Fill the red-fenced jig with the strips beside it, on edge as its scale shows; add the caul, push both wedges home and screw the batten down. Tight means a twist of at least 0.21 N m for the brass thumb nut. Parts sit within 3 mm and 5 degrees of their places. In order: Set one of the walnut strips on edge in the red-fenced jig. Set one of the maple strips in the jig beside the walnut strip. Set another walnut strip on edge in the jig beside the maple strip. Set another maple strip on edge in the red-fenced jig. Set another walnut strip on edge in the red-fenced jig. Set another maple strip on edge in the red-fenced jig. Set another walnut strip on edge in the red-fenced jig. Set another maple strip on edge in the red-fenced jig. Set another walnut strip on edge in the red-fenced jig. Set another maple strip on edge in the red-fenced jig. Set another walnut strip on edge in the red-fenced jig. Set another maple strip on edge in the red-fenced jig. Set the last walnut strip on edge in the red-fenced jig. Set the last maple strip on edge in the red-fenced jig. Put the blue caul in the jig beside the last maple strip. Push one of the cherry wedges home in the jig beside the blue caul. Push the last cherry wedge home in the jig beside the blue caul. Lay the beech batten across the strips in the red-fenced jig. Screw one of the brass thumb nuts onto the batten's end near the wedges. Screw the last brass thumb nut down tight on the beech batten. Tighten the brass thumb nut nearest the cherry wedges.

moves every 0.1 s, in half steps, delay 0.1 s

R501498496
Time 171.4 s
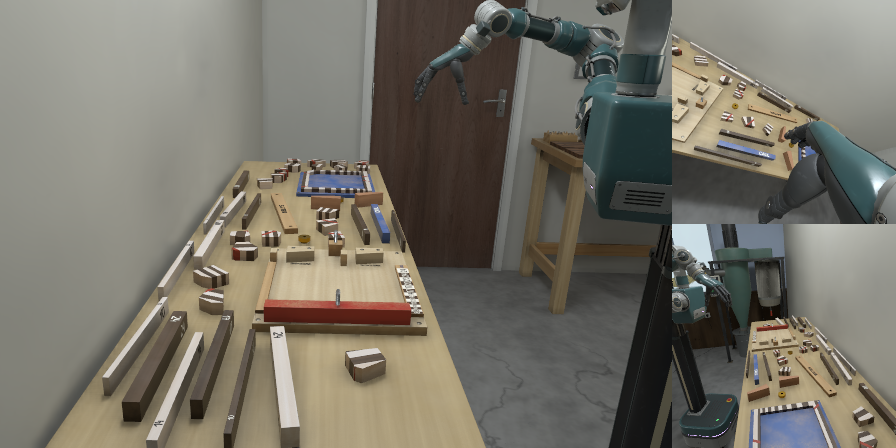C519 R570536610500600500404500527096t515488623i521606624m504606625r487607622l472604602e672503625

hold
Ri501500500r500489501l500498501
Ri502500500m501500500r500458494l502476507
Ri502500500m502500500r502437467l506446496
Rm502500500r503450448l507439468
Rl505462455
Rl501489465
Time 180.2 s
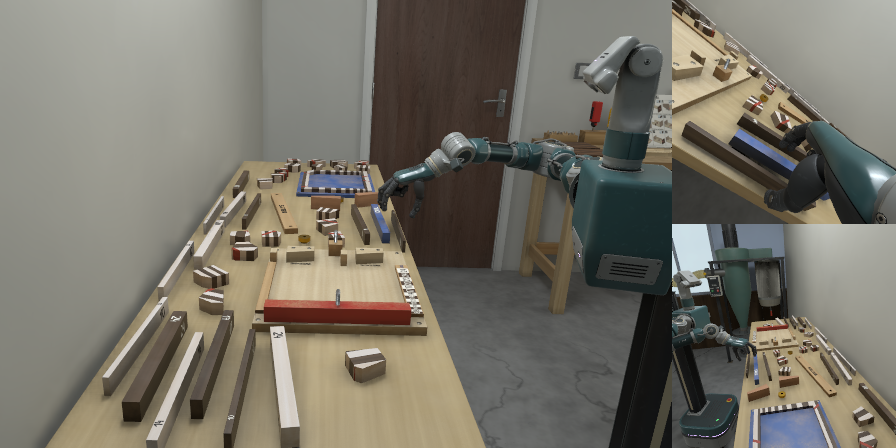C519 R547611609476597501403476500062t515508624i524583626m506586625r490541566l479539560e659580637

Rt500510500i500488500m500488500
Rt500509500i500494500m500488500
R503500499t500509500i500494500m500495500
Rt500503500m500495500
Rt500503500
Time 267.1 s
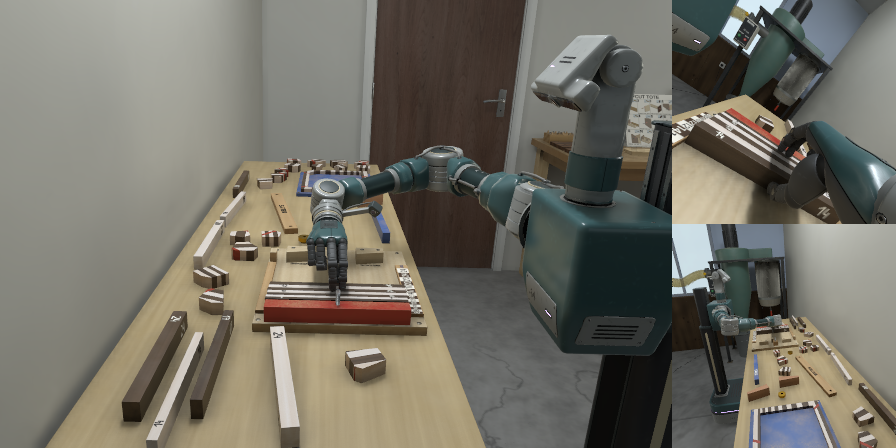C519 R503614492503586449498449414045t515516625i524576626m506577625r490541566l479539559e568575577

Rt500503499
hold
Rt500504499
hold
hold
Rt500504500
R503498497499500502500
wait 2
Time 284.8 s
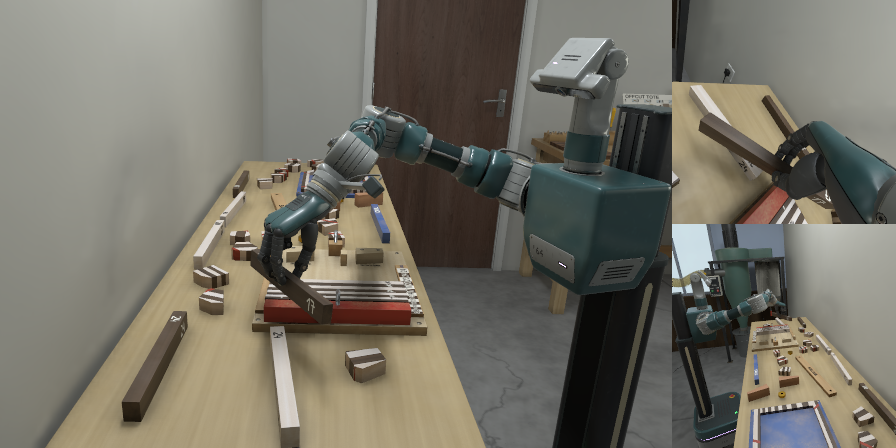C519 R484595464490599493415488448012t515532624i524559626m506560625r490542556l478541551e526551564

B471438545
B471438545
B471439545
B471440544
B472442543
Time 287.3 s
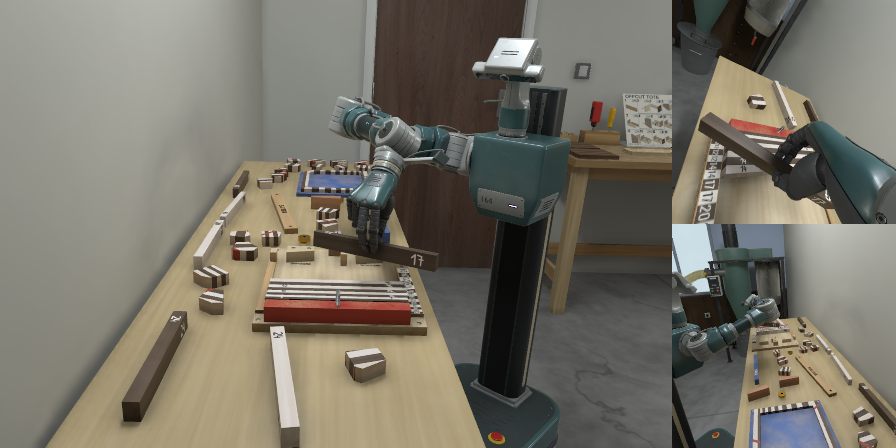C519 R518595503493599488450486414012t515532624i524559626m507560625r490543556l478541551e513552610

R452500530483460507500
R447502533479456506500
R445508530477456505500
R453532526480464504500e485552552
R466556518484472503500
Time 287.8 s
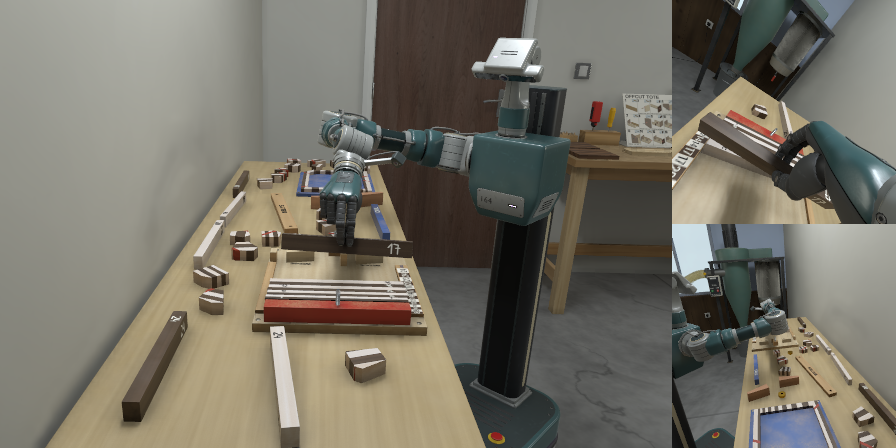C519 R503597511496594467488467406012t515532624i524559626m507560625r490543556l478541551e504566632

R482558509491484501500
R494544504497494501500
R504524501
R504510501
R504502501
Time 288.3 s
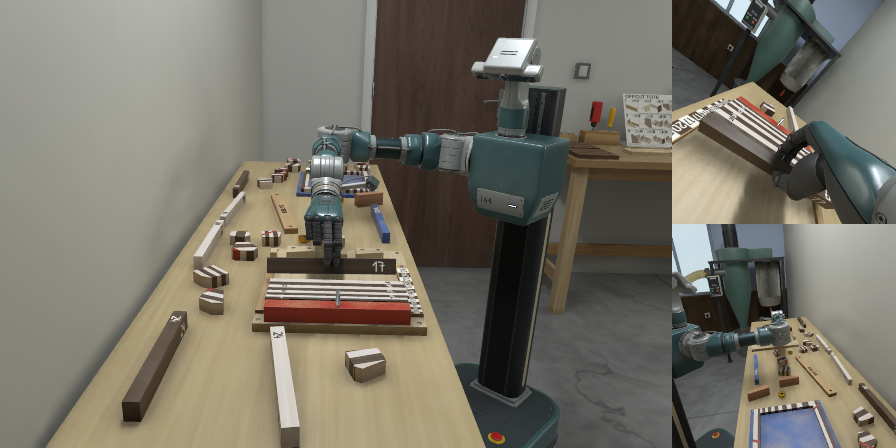C519 R499609512499593462498462407012t515532624i524559626m507560625r490543556l478541551e503573634

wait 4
R504498499
hold
hold
hold
R515510482
R522520465501500503500
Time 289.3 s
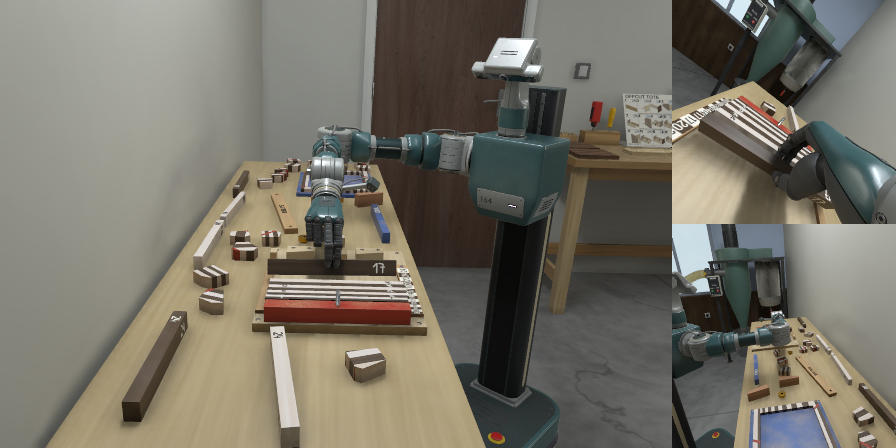C519 R500609512499593462498462407012t515532624i524559626m507560625r490543556l478541551e503573634

R519524470
R507518485
R503508497
hold
hold
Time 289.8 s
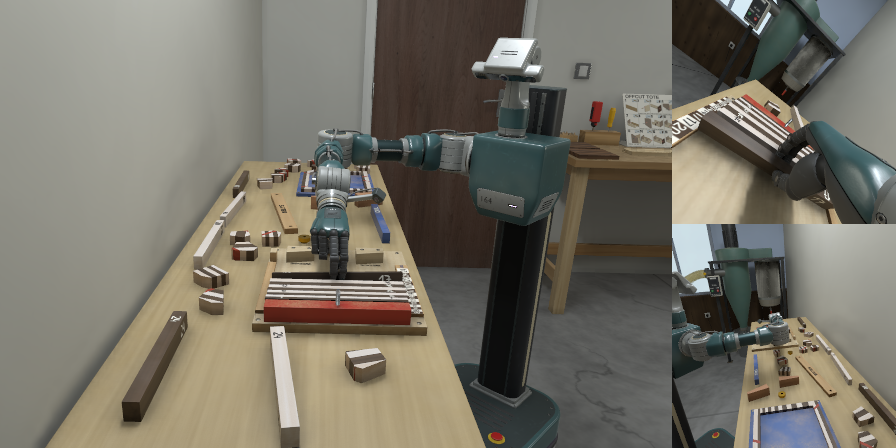C519 R502614507498593463498463407012t515533624i524559626m507560625r490543556l478541551e504575629

R504502501t501510497i499494498m499495498
R503502503t500503499i500498499m500498499
Rt500499500i500501500m500501500
R504502501498500499500t500499500i500501500
R503498503494502500500t500498500i500502500m500502500
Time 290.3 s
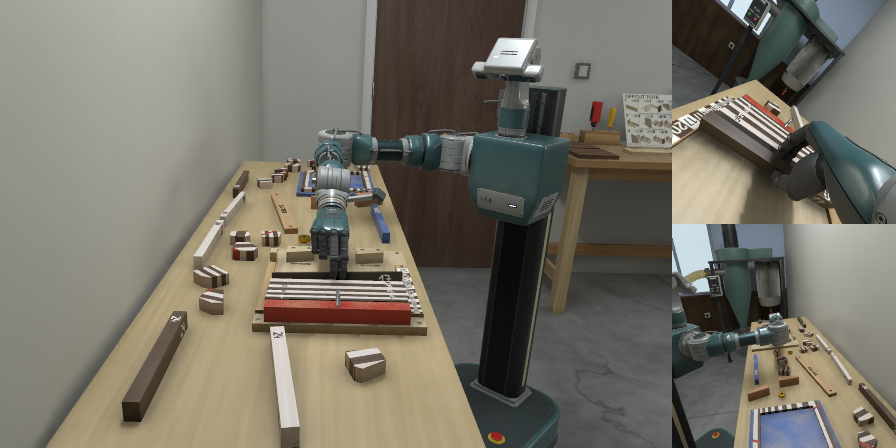C519 R502614507498593463498463407015t515531624i524561626m507561626r490543556l478541551e504575629

R503492503487502502500t500498500i500502500m500502500
R503492491485500501500t500494500i500507500m500506500r500499501l500499501e499508502
R503496473485500501500t500489501i500512500m500511500r500500503l501498503e501512485
R503502465t500487501i500513500m500513500r500499504l500498505e503512473
R502504469t500492500e503506472
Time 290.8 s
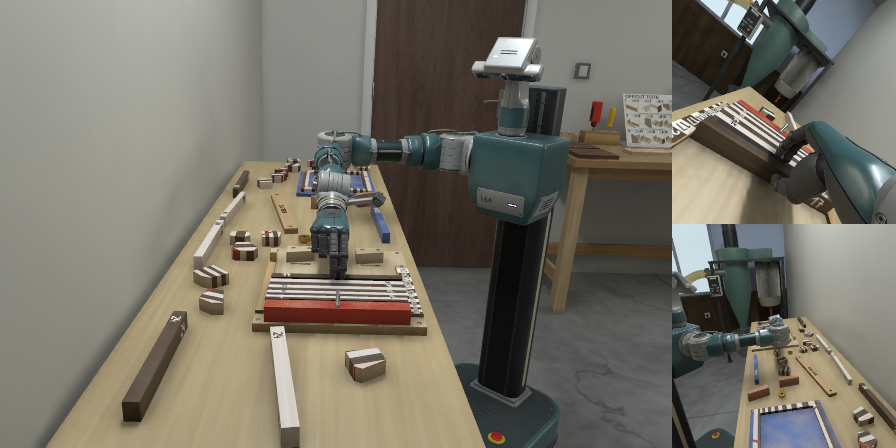C519 R502613503497588452497452412033t515522624i524571626m507571626r490542558l479540553e504577628

R503500478498500499500t500495500r500497504e501502477
R504500487r500498504l501500502
Rl501500502
Rr500500502
Rr500500502l500500502
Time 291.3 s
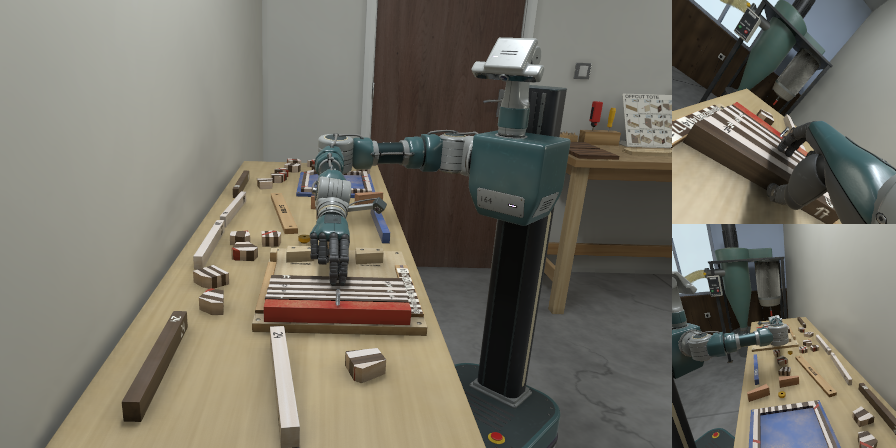C519 R502613499498587452497452413048t515514625i524577626m507577626r490540564l479539558e504577625

Rt500502500
R504498501t500501500i500495500m500496500
R504492508i500493500m500494500
R501482515504500501500m500494500
R497462516514502503500t500504499i499498499m500499499
R494444519525504500500t501510499i499496499m500497499r500501499l500500499
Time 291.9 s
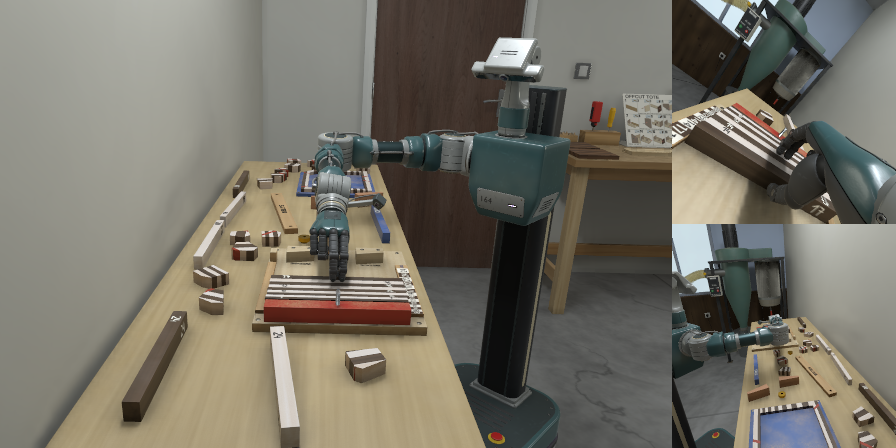C519 R501609502497590456497455411040t515515624i524570626m507571625r490540566l479539559e504574626

R480442546530516498500t500505500i500499500m500499500r500500501l500500501
R462452582528528497500t500504500r500500501l500500501e501442547
R448472609520536498500i501500500m500499500e500458576
R446490617511538498500t500507499i499497499m499496499r500500498l501500498e501482591
R443500618509538499500t500501500i499500500m500499500r499500500l501500500e504498594
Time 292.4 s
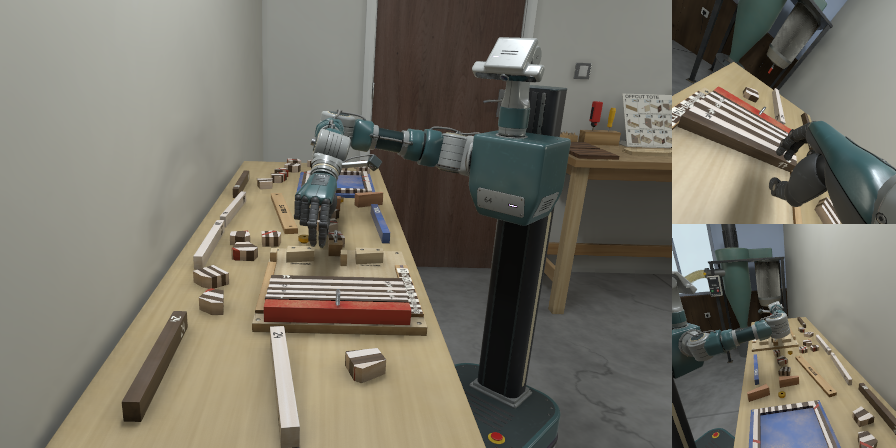C519 R492600522492597475475474407032t515522624i524569625m507570625r490540566l478539560e504563636

R444498616509538499500t500501500i500502500m500501500e508500587
R444498614508540496500r500500501l500500501e512502582
R444498616508540496500e515506579
R443500618508540496500e519510576
R444498616506538496500e520514570
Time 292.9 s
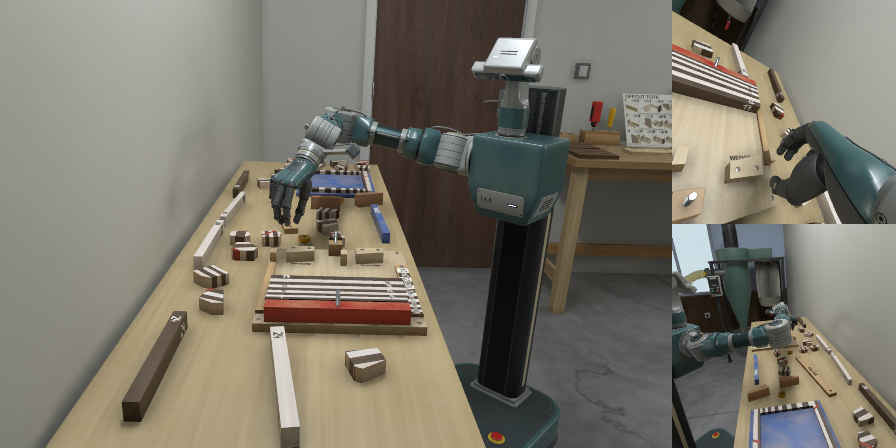C519 R475600554488598485442481421030t515524624i524570625m506570625r490540566l479539560e507563660

R444498616506538496500e522514565
R441496617506540496500
R441498617506540494500
R441498617506540494500
R444498616506538496500
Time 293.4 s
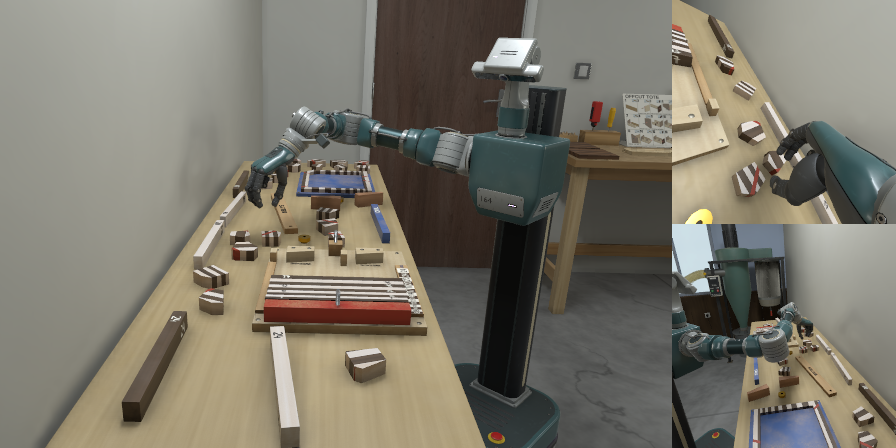C519 R457600591490599495414489450030t515524624i524570625m506570625r490540566l479539560e514568681

R444496616504538495500
R441498617504540495500
R441498617504540495500
R441498617503540492500
R442500615502538494500
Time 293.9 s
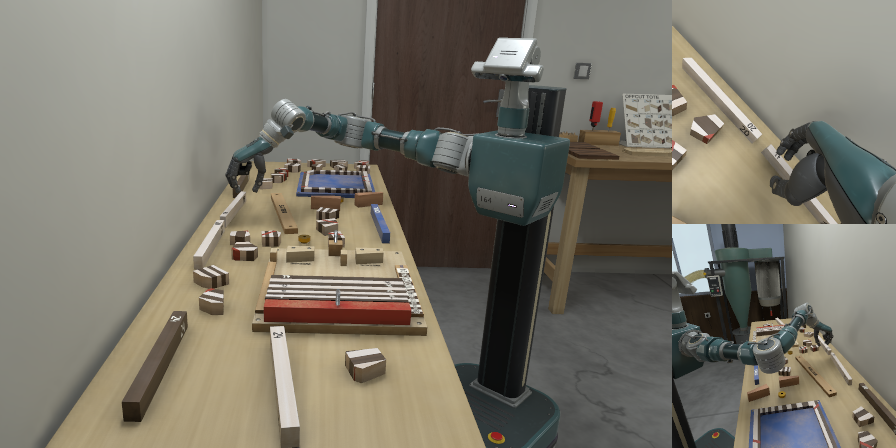C519 R440600623496600500401496485030t515524624i524570625m506570625r490540566l479539560e519572689

R449516607502536494500
R456534591501530496500
R472546556501520498500
R492550523
R501532504
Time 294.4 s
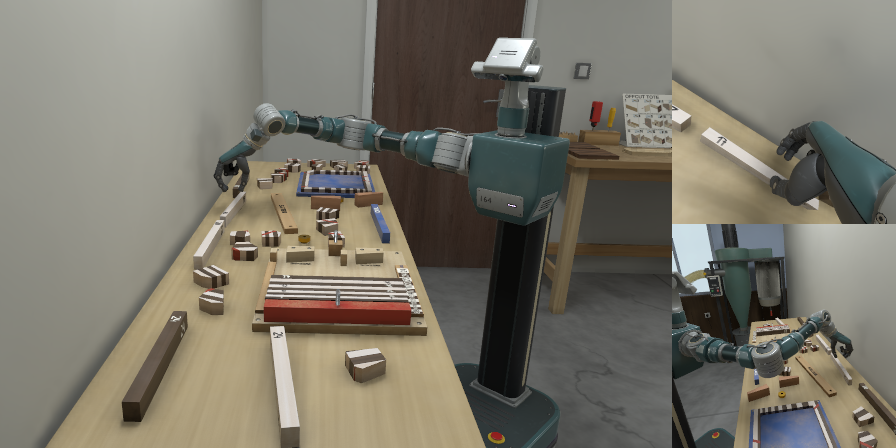C519 R430608643500600501400500508030t515524624i524570625m506570625r490540566l479539560e520574691

R502514501
R503502499
hold
hold
hold
R506512500498502499500t500502500i500498500m500498500
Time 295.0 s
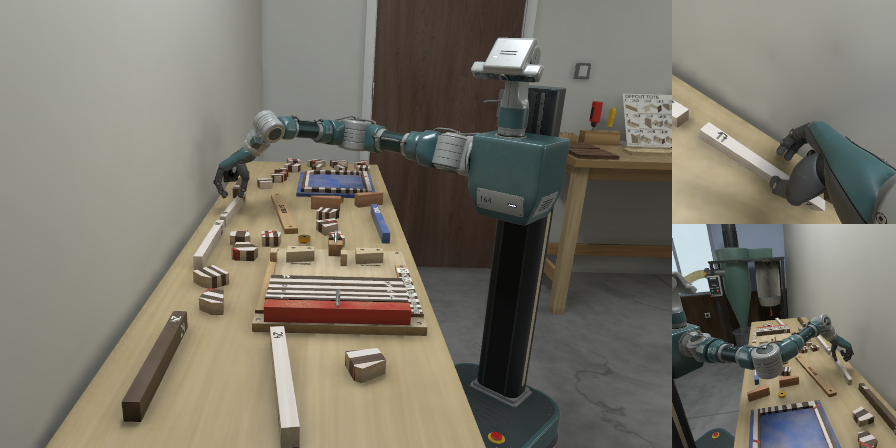C519 R430612643500600501400500508030t515524624i524570625m506570625r490540566l479539560e520575691

R508528501496502501500t500504500i500496500m500496500
R506534502i500496500m500496500
R504530501t500503500i500496500m500496500
R503518499t500503500i500496500m500496500
R503506499i500496500m500496500
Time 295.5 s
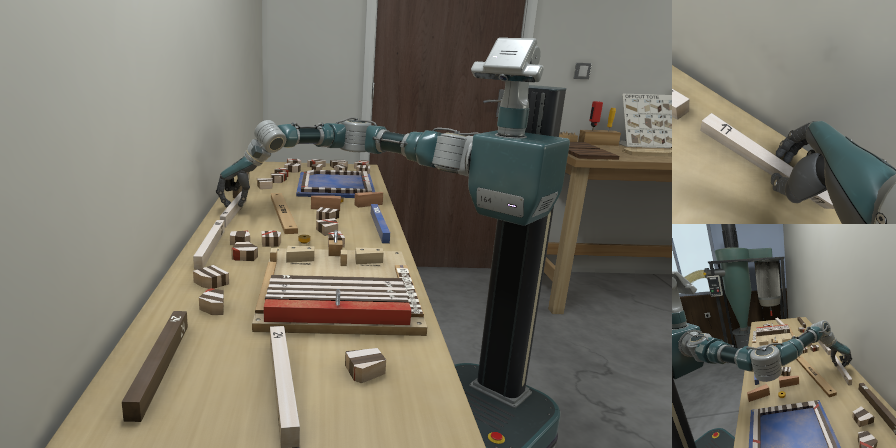C519 R431619643500600499400500509021t515528624i524565625m506565625r490540566l479539560e521576693

Rt500503500i500496500m500496500
Rt500503500i500496500m500496500
Rt500503500i500495500m500495500
Rt500499500i499500500m500499500
R504494499t500505499i499498499m500498499r500500499l500500499
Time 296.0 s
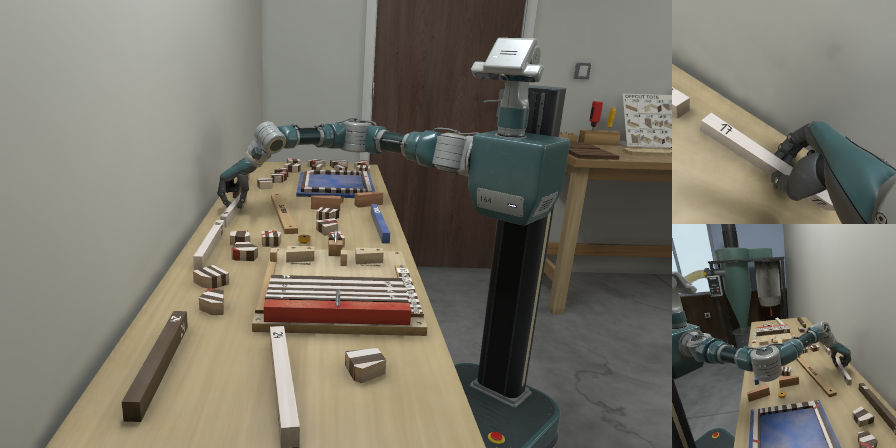C519 R431619643500600499400500509014t515530624i524560626m506560626r490540566l479539560e521576693

R503486499t501512497i499496499m500497498r500500497l500500497
R503462499t501515495i499494498m499495497l501500497
R503438497t501513496m499494497r500500497
R508416490500498500500t501513496i499492497m499492497r500500497l501501497
R515408480501492503500r500500497
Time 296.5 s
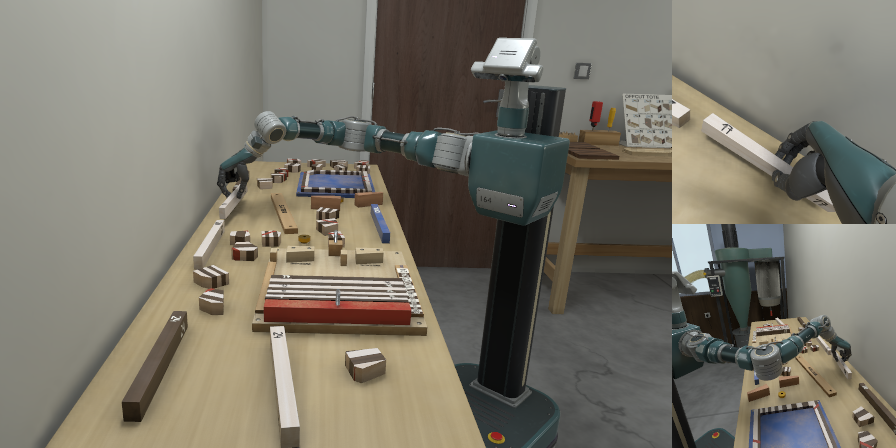C519 R431608642500600499400500508012t515533624i523560625m506560625r490540562l479539556e520574691

R532422450501482504500r500500497l500500498
R549448417500470506500i499493498r500500497l500500498
R559474400499464508500
R563492395499460508500
R566500392497460508500m500493497r500501498l500501498
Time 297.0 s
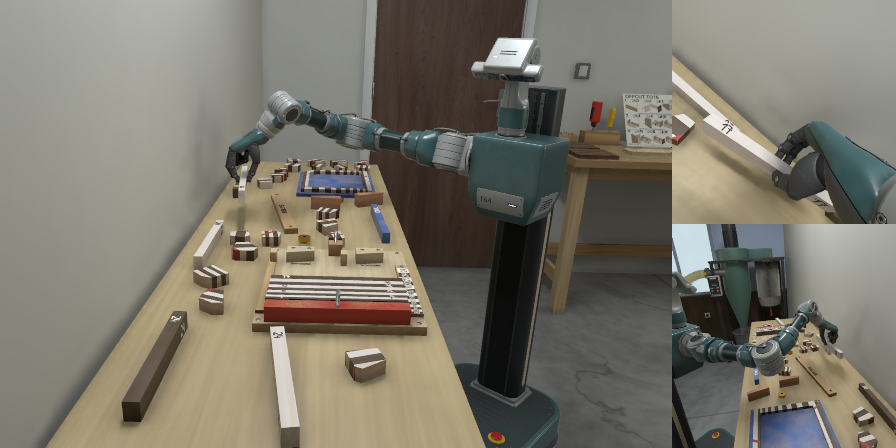C519 R443596621493600498402493480012t515532624i524560625m506559625r490540558l479540553e519573689

R566500392495460509500e494492487
R564500391495460509500e491486484
R564496393495458509500r499501499l500501499e486490478
R564498393496458507500
R564500393494460506500
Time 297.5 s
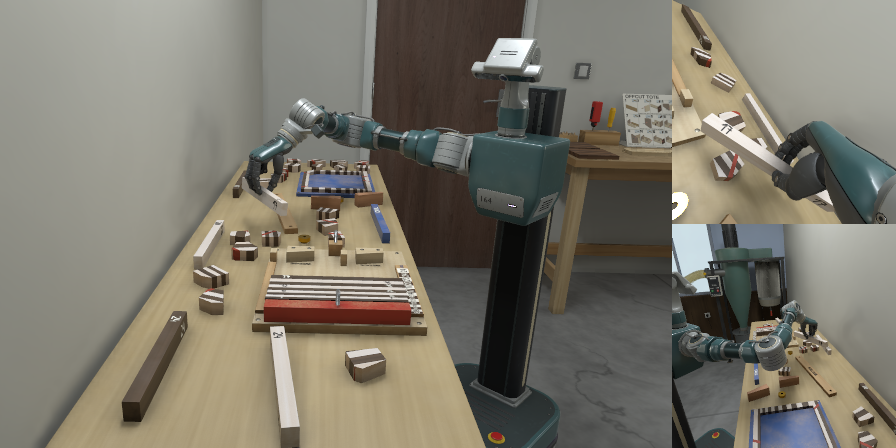C519 R460596591487599491418484445012t515532624i524560625m506559625r490541556l478541551e515570684

R564500391494460506500t500514496r500502500
R564498393492460506500
R564498393492460506500e478490452
R563498395492460506500e478486446
R564498393490460505500
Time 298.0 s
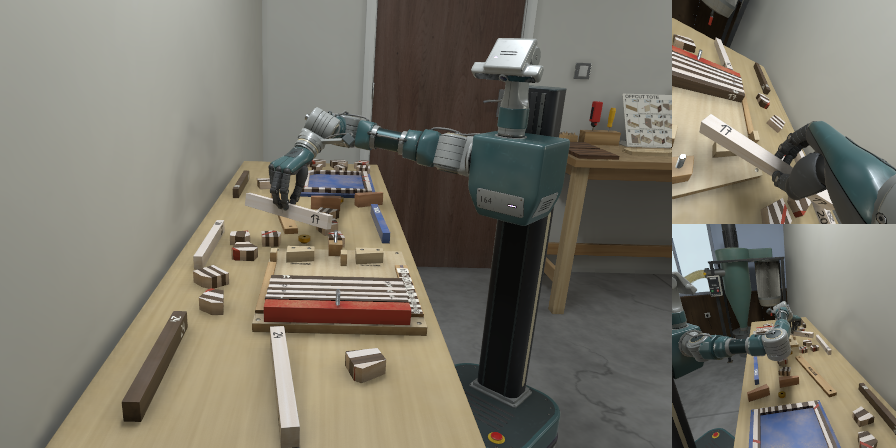C519 R477596560487597480445476420012t515532624i524559625m506559625r490543556l478542551e509568670

R562500392490460503500
R561500394490460503500
R561500394490460503500e483496425
R561500394489460502500
R561504396489460502500
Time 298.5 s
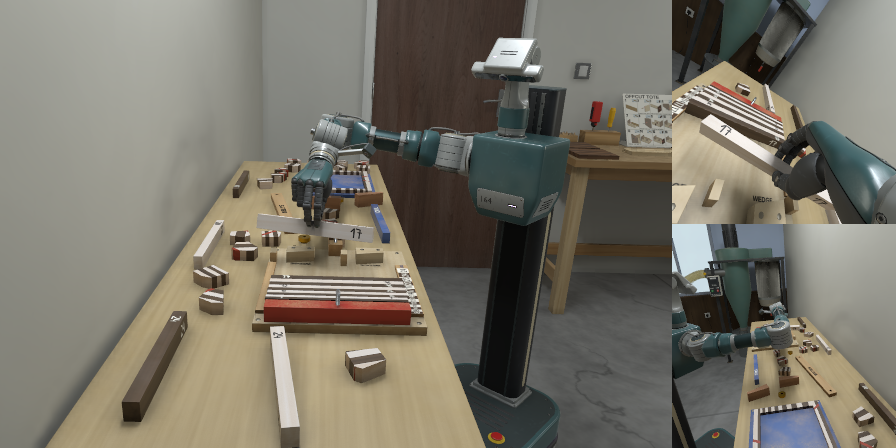C519 R492596533493595469476469408012t515532624i524559625m506559625r490543556l478542551e505567654

R552528410491466501500
R540552431494474500500
R523556463496486501500
R511548487e499524491
R504528499498500499500e500508500
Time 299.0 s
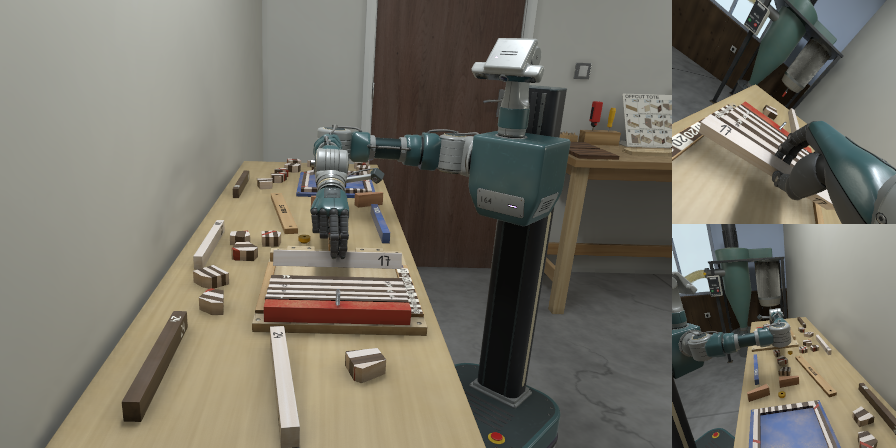C519 R503607515500593463498463407012t515532624i524559625m506559625r490543556l478542551e503574636

R504512501
hold
R503498499
hold
hold
R501508490e500498487
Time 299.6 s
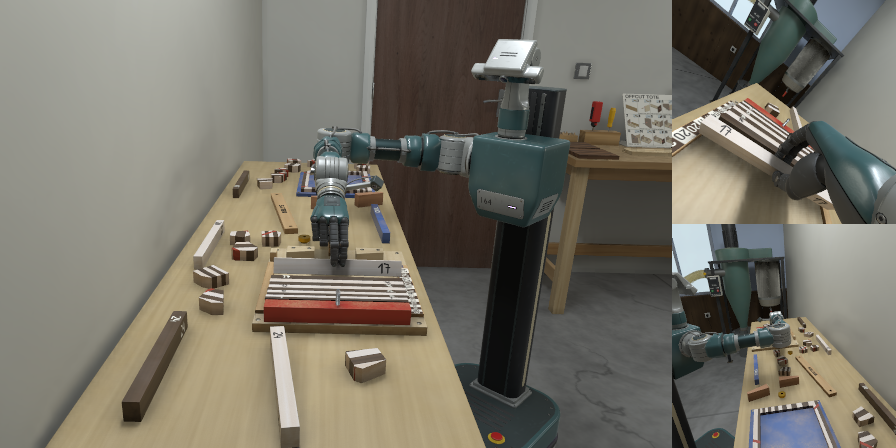C519 R503609514501593463498463407012t515532624i524559625m506559625r490543556l478542551e503574636

R498516480498500499500
R500520481
R501516490
R503506497t502514496r500500499
hold
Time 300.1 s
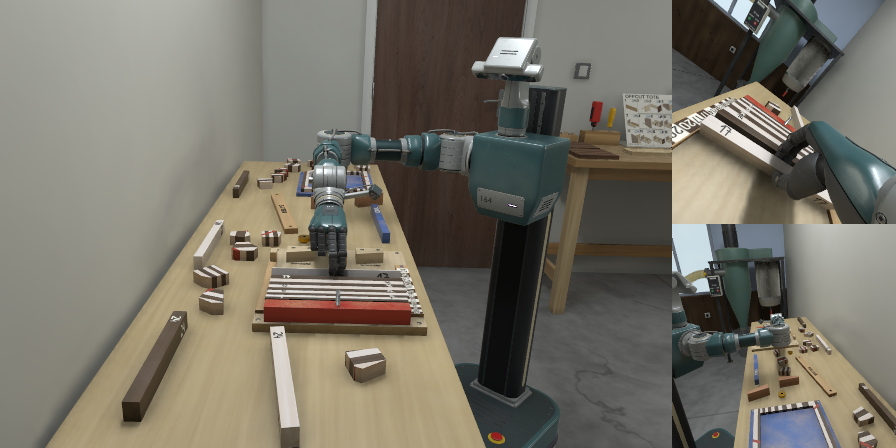C519 R502613511501593462498462407012t515532624i524559625m506559625r490543556l478542551e503575633

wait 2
R504498501t501507498i499497499m500497499
R503498503t499500500i500499500m500499500
Rt500499500i500501500m500501500
Rt500499500i500502500m500502500
R503494503494500500500t500499500i500503500m500503500
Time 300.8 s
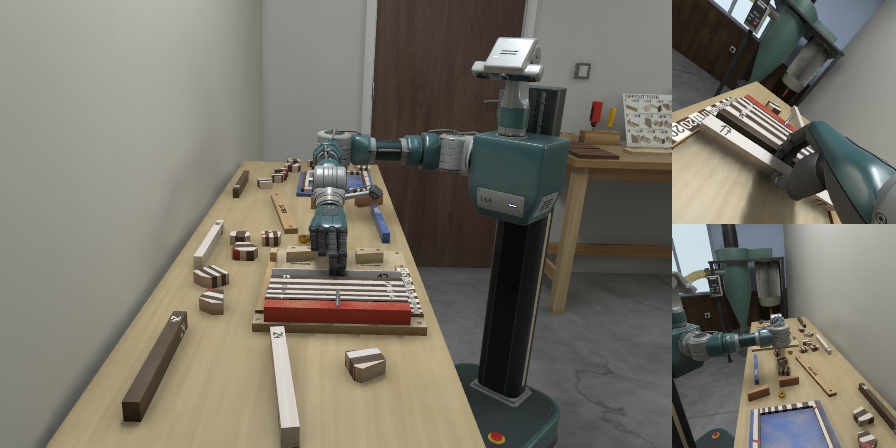C519 R502613511501592462498462408015t515530625i524560626m506560626r490543556l478542551e503576633

R503492503487500500500t500498500i500503500m500503500
R501496490485500501500t500492500i500509500m500509500r500499504l501498502
R503500473485500501500t500487500i500513500m500513500r500499503l501498505
R505504468i500512500m500512500r500498507l500499504
R503504472r500499504l500499503
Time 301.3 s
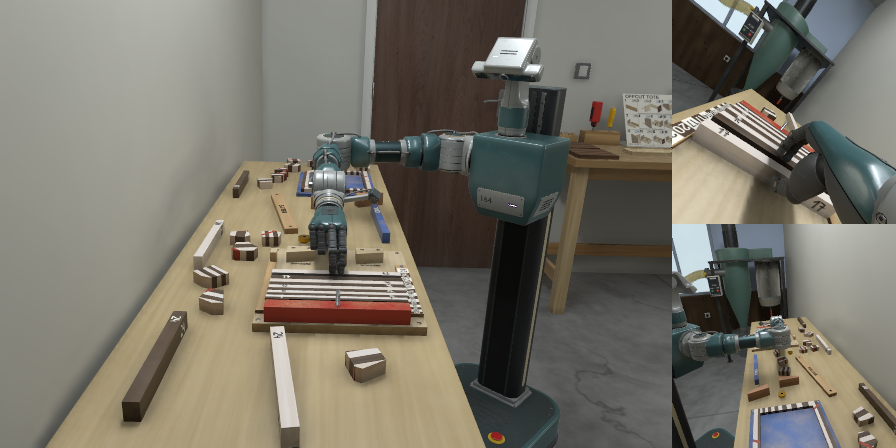C519 R502612509501588453498453412032t515523625i524570626m506570626r490542558l479540553e503578634

R503502478
R504502489t500499500r500500502l500500502
R504500495l500500502
Rt500501500r500500502
Rr500500502l501500502
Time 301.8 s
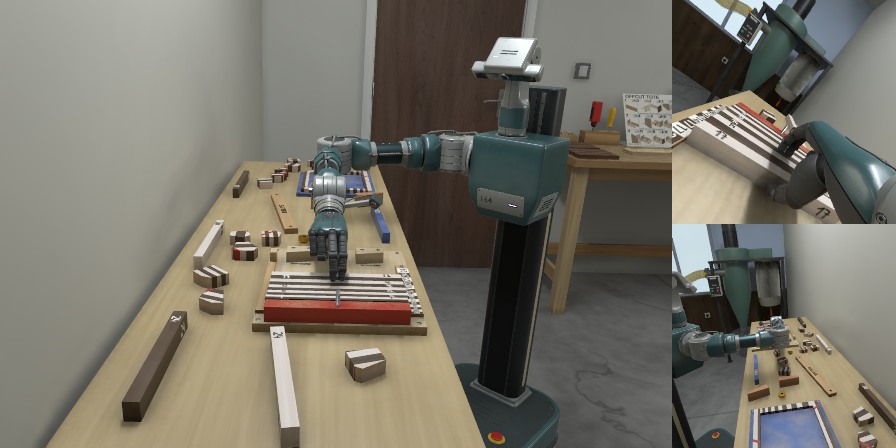C519 R502613504501588452498452412047t515515625i524577626m506577626r490541564l478539557e504579629

hold
R504498501i500497500m500497500l501500502
R504494508t500501500i500495500m500494500l500500501
R502484513t500503500i500499500m500499500
R501464509510500501500t501508499i500498499m500498499r500500499l500500499
R502448501523500501500t501512498i500496499m500496498r500500497l500500497
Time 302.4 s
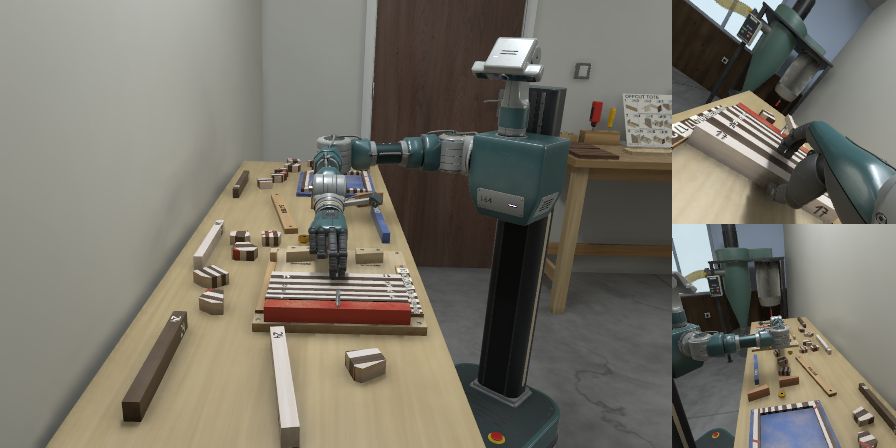C519 R502612505501588452498452412042t515516625i524573626m506573626r490541566l479539559e504579631

R504442495525500500500t500503500i500498500m500498500r500500501l500500501e506446464
R504450495523500499500t500501500m500499500r500500501l500500501
R503470499515500501500t500505500i500497500m500497500r500500499l501500500
R502490501t500501500i500499500m500499500r500500501l501500500
Rt499498500i500501500m500501500l500500501
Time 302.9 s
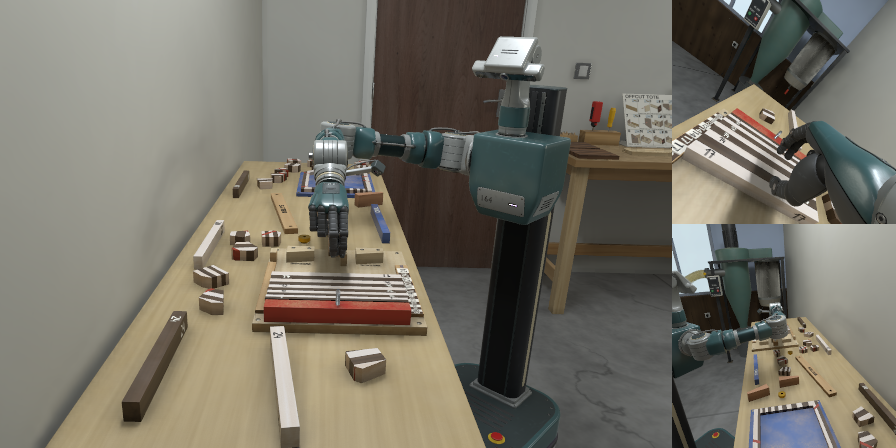C519 R502600505501595469498469405031t516524624i524571625m506570625r490541565l479539559e505568624

R504498501500500500500t499496501m500502501l500500501
Ri500501500
B500499494
R503500499 B501496484
B501492472
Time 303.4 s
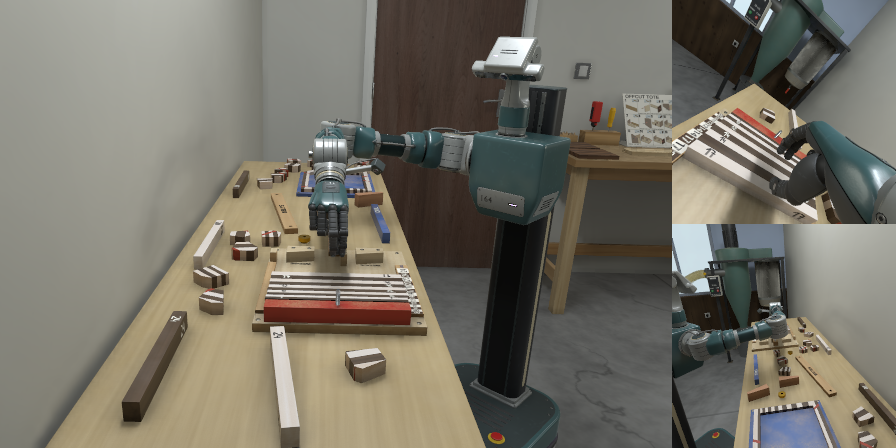C519 R501600506501595470498470405034t515522625i524571625m506571625r490540566l479539560e505568625

B501489461
B501487451
B501485442
B502483435
B502481430
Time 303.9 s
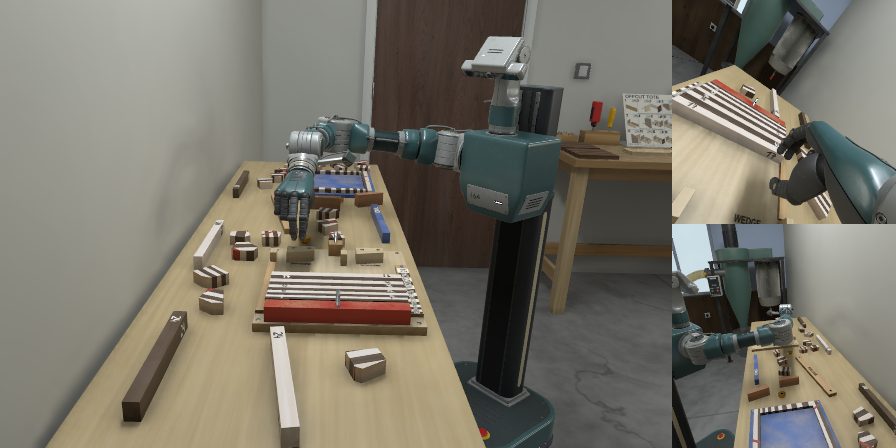C519 R477600536495595470480470407034t515522625i524571625m506571626r490540566l479539560e503568656

B501480426
B501479423
B501479422
B501480423
B501481426
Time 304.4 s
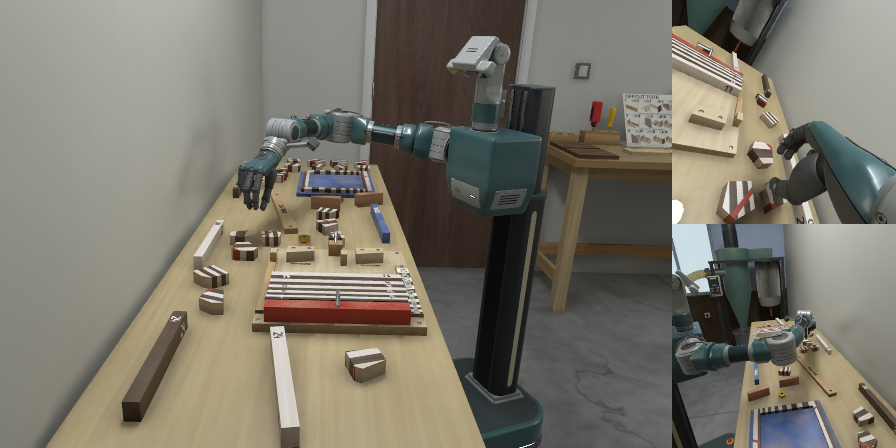C519 R453600585488595472457469415034t515522625i524571625m506571626r490540566l479539560e508568691

B502482431
B502483437
B501485444
B501488453
B501490463
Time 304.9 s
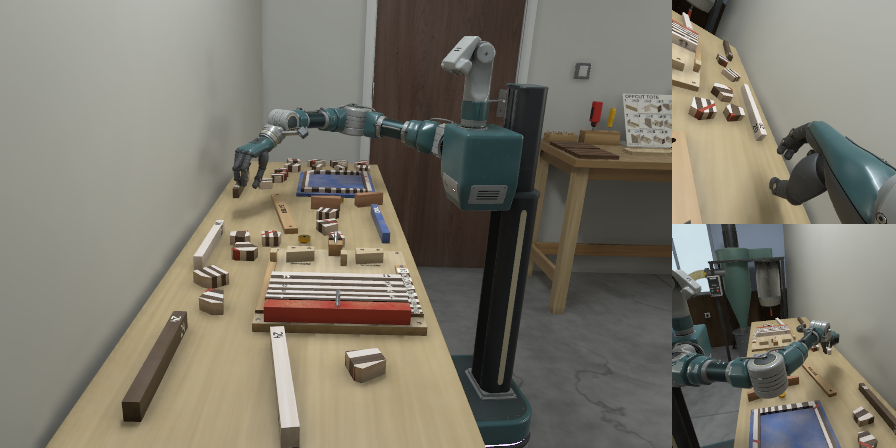C519 R443600637481595476437469429034t515522625i524571625m506571626r490540566l479539560e522568725

B501493474
B501496485
hold
hold
hold
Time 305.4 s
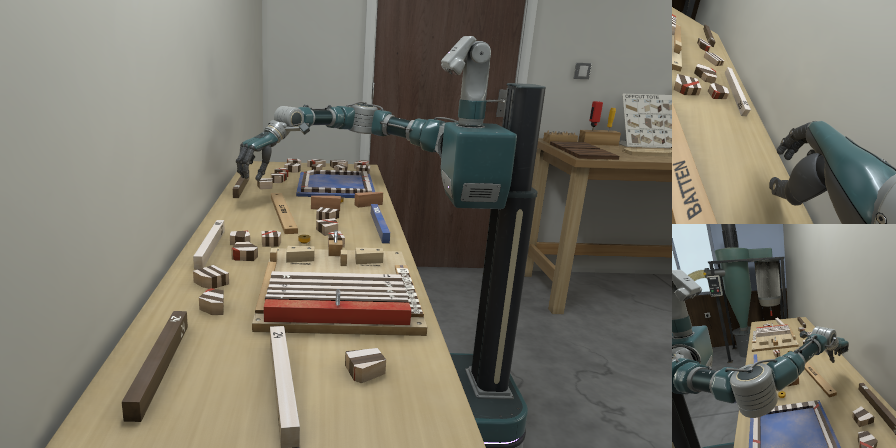C519 R442600655479595478431469434034t515522625i524571625m506571625r490540566l479539560e529568736

hold
hold
R495498528503510497500
R486498561506524494500
R477498593510534491500
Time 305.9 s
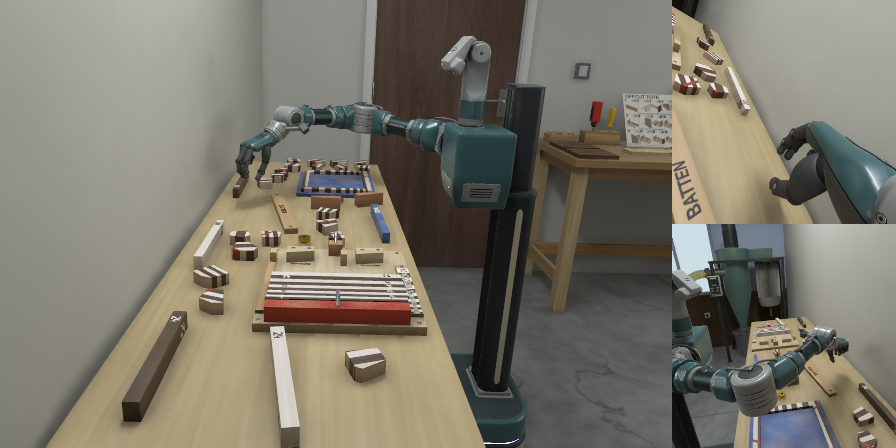C519 R442600657479596479429471436034t515522625i524571625m506571626r490540566l479539560e529567737

R472498613511542487500e518476517
R469498623510546484500e513474511
R466496626510546484500e509482505
R466498626510546484500e499488496
R467502622508546484500e492490487
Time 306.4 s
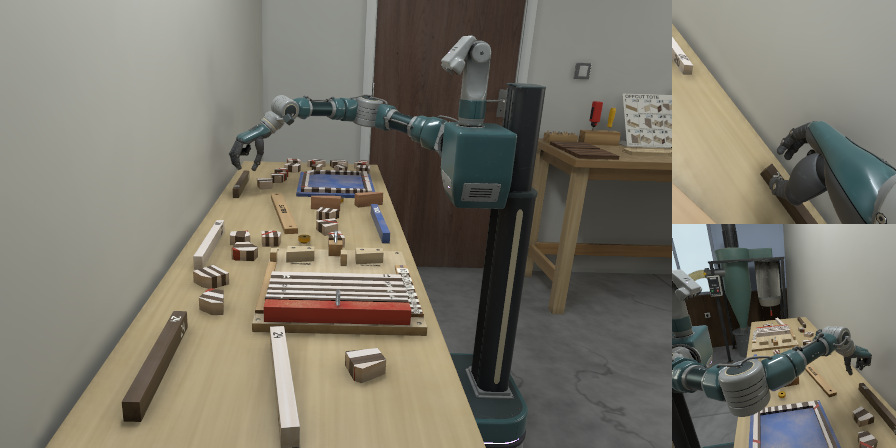C519 R433600692488599495405487471034t515522625i524571625m506571626r490540566l479539560e533561741

R470516612506542483500e489502483
R475534597504536487500e481510481
R486550559503522492500
R497550522501510496500
R501534503
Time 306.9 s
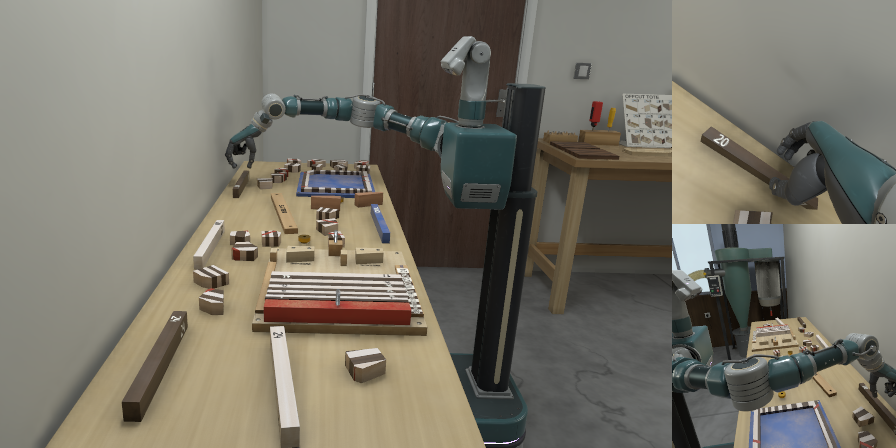C519 R426608717500600500400500501034t515522625i524571625m506571626r490540566l479539560e531563738

R501514498
hold
hold
hold
R503514492t500506500i500496500m500495500
R501528490499498502500
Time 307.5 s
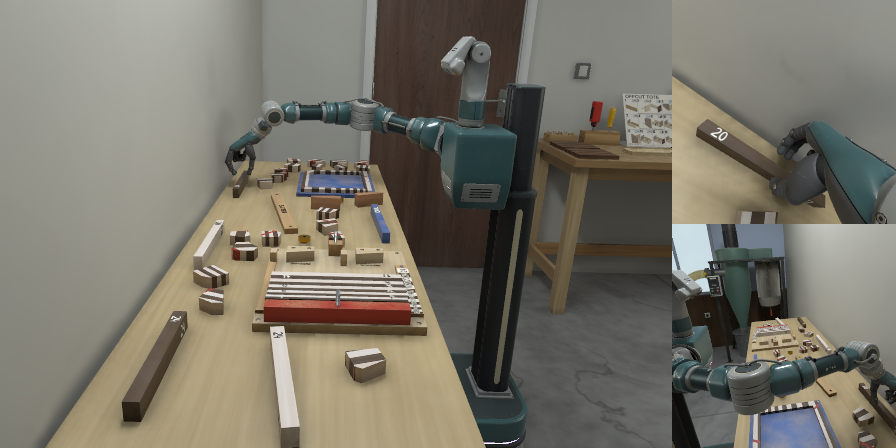C519 R426612718500600500400500502034t515522625i524571625m506571626r490540566l479539560e531564738

R501532492t500506500i500496501m500494500
R501528496t500505500i500496500m500494500
R503518499t500505500i500495500m500494500
Rt500505500i500494500m500494500
Rt500500499i500495500m500500499
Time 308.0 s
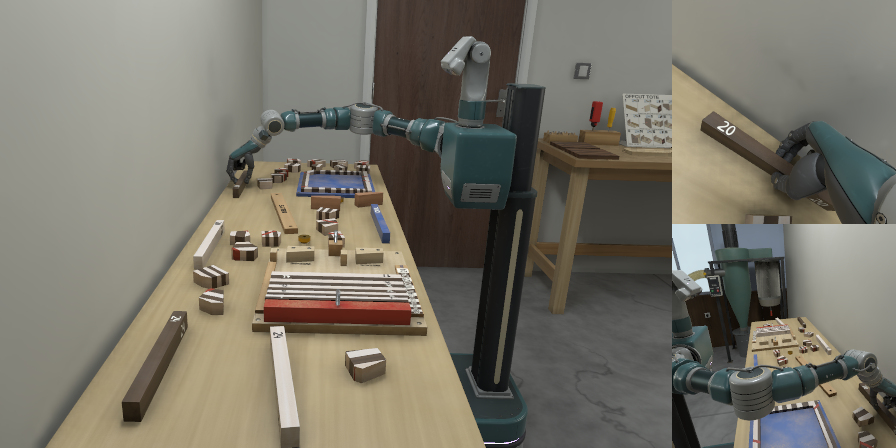C519 R426619716499600500400499501018t515530625i524565625m506563626r490540566l479539560e530568738

Rt500503499i500499500m500497499
R503500499t501509498i499498499m500495498r500500499
R503498499t501515496i499496498m499493498r500500497l500500498
R503494497t502518495i499493498m499492497l501500497
R501486496r500500497
